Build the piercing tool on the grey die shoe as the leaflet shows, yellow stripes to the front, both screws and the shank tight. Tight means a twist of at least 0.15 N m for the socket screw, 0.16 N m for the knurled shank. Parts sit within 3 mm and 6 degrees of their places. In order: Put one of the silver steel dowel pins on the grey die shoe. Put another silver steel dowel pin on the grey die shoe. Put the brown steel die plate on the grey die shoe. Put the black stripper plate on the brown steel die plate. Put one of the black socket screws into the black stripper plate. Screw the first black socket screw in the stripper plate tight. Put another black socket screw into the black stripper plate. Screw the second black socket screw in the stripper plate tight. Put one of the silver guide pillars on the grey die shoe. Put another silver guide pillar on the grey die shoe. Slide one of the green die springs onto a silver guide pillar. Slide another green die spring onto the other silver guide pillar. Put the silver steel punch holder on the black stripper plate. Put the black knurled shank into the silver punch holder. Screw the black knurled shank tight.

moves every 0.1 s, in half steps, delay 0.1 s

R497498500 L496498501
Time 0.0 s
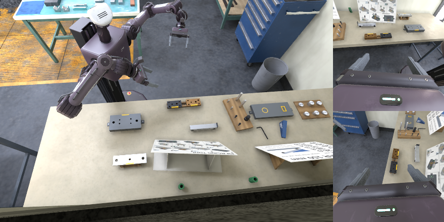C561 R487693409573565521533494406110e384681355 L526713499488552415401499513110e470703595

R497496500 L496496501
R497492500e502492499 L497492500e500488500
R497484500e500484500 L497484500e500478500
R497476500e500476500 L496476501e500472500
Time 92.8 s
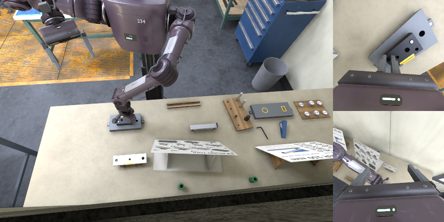C561 R423613361539565435418494444110e344601446 L445753369500600500441500580012e502635371

L501498502500608500500e501502502
L501498502500610500500e498504501
L503498500500610500500e498500501
L503498500501608502500e500502500
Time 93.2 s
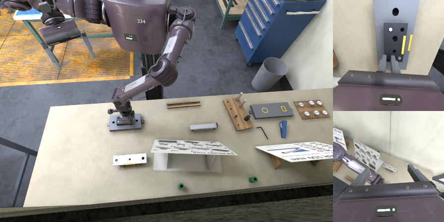C561 R423613361539565435418494444110e344601446 L445753369500600500519500598012e501635371

L503498500501608502500e496498501
L503498500500602500510e494498502
L503498500500564500507
hold
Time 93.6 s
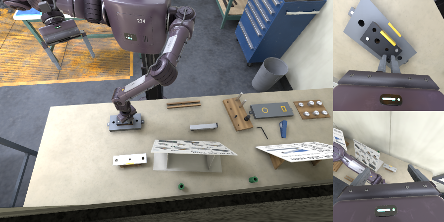C561 R423613361539565435418494444110e344601446 L445753369500600501583499555014e501634371

hold
L502500503500492500500
L502500503500454500500
L502498503500412500500
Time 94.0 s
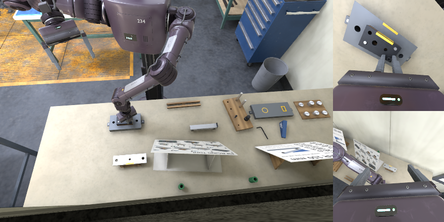C561 R423613361539565435418494444110e344601446 L445753369500600501575499566019e502635371

L504498502500394500500
L504500502500392500500
L501500502499392498500
L501498502499392498500
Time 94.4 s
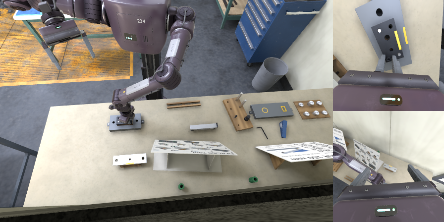C561 R424613361539565435418494444110e344601446 L445753369500600501503499600019e507644371

L502498503498392501500
L504498502498390501500
L502498503500390500500
L501500502500392500500
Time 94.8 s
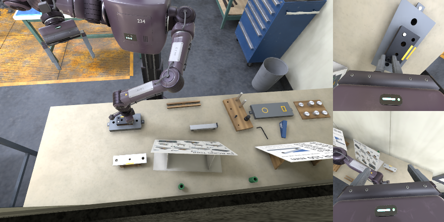C561 R423613361539565435418494444110e344601446 L445753369500600500427499569019e512651373

L501500502500392500500
L503498500500390500500
L504498502500392500500
L502498503500392500500
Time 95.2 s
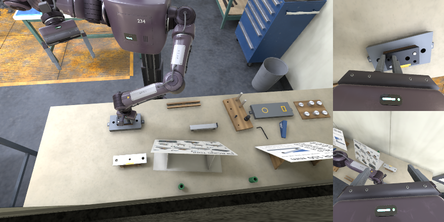C561 R423613361539565435418494444110e344601446 L445753368500600500400500503019e514658376

L501498502500392500500
L503500500499390498500
L504500502499392498500e496510505
L502498503498392501500e496500501
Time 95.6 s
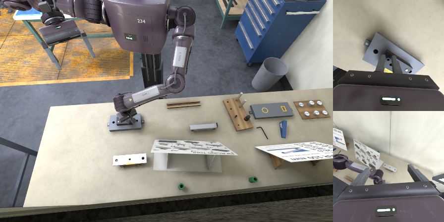C561 R423613361539565435418494444110e344601446 L445753368500600500431500428019e515663378

L501496502498392501500e496498501
L501498502500390500500e493494498
L502500503500390500500e494498499
L501498502500392500500e496500501
